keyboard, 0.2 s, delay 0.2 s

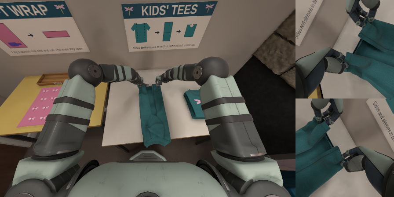R 87 589 516, 1 100 -4, -38 4 93, 0, tips 14 42 101, 23 46 105, 3 46 105, -11 41 102. L -54 590 505, -2 100 -5, -20 -5 -98, 0, tips 12 -42 101, 19 -48 105, 3 -45 104, -11 -42 102. Base. Head 0 56. Camera 675, 0 83 55, 100 0 0

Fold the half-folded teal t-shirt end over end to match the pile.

R> d2 r15 s13 i2 j1 L> d1 r14 s13 i2 e1
